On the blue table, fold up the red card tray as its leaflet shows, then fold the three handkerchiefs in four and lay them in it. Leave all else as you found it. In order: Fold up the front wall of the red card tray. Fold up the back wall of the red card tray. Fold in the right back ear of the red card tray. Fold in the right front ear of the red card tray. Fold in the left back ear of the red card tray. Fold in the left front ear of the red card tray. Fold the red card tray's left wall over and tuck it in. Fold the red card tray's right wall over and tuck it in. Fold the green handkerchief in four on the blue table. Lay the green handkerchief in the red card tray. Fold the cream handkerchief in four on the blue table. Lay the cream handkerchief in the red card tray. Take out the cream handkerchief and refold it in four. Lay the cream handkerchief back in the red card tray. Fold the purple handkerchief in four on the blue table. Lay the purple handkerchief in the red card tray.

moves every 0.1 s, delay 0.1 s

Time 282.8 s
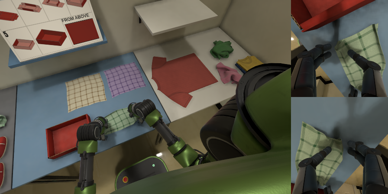C560 R486702331500600500579500439040t500471646i512528647m488528647e556653255 L440702310500600500508500600040t500529645i512472646m488472647e446653206

R502483497501491500500 L499483502499510500500
R502484499502486500500 L496485507499514499500
R501485501502483500500 L494486511498517498500
R501487502502482500500 L493487512498519498500
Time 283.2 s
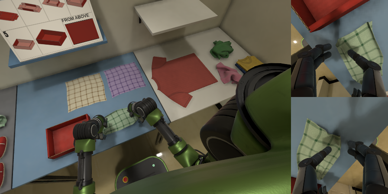C560 R486696331500600502586501449040t500471646i512528647m488528647e556653255 L440696311500600499519501598040t500529645i512472646m488472647e446654211

R501487502502482501500 L493487513498519498500
R501487502502482501500 L494487512498519498500
R501487502502482500500 L494487512498519499500
R501487502502482500500 L494487512498518499500
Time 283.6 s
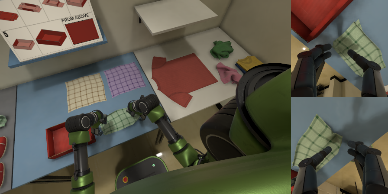C560 R487693332499600504594502466040t500471646i512528647m488528647e554654255 L438693315502600496539503592040t500529645i512472646m488472647e445655217

R501488502502484500500 L494488511499516499500
R501491501502487500500 L495490509499513499500
R500493500501490500500 L497493506499510499500
R500495500501494500500 L498495503499506499500
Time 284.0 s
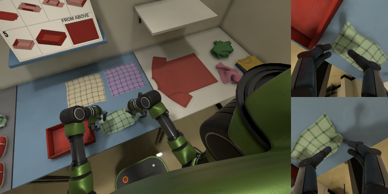C560 R487689332498600506599503486040t500471646i512528647m488528647e553654257 L435689319502600494557504582040t500529645i512472646m488472647e444655226

hold
hold
L501500499500501500500
hold
